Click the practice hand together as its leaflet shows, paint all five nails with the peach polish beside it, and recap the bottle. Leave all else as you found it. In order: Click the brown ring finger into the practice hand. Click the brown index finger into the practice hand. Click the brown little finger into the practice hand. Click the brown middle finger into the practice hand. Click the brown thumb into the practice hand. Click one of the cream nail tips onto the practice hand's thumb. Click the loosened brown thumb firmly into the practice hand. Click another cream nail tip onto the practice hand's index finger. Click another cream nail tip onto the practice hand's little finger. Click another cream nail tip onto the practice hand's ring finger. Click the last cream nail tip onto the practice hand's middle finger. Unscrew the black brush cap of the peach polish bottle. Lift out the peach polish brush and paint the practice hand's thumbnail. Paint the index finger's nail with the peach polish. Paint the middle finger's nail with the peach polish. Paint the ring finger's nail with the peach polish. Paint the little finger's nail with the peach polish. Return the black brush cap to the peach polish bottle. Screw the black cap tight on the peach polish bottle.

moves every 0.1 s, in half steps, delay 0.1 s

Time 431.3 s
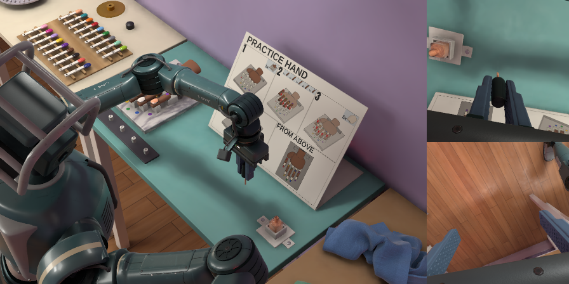C546 R471778326500600501459499591110e503724394 L509788504501600500437501577018e452746552

L410500610
L410500608
L408500608
L408500610
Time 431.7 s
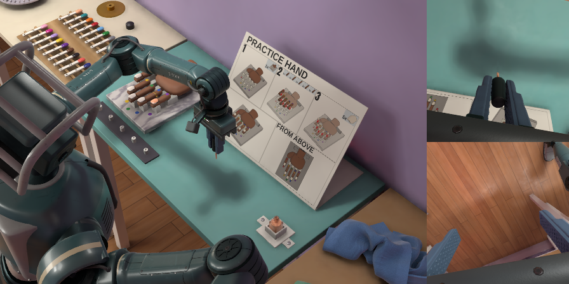C546 R471778326500600501459499591110e503724394 L491788527501600500437501577018e434748573

L410500610
L410500610
L410500610
L410500608
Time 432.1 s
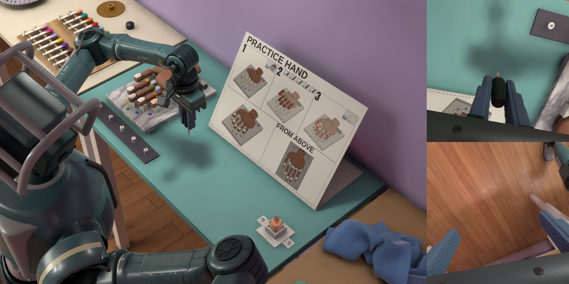C546 R471778326500600501459499591110e503724394 L470787552501600500437500577018e403752588

L410500608
L412498607
L415498603
L422500595
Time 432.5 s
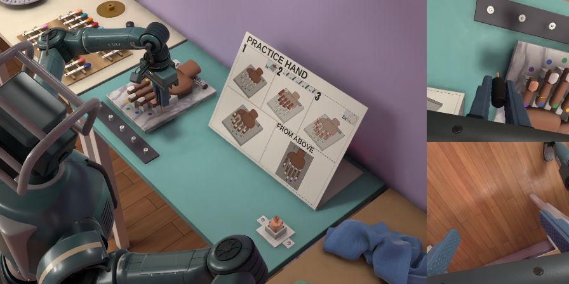C546 R471778326500600501459499591110e503724394 L452787575501600500437501577018e379754589

L437506577
L452512556
L473516531
L490514512
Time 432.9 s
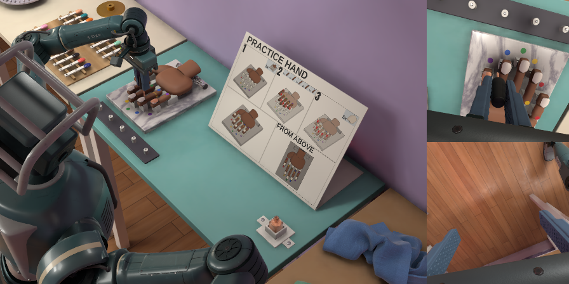C546 R471778326500600501459499591110e503724394 L441788589501600500437501577018e368754587

L500508502
hold
hold
hold
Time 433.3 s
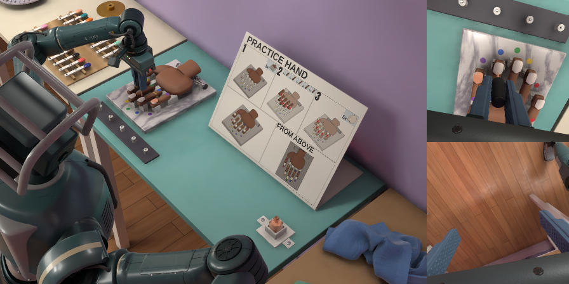C546 R471778326500600501459499591110e503724394 L440790590500600500437500577018e367755587

hold
hold
hold
hold
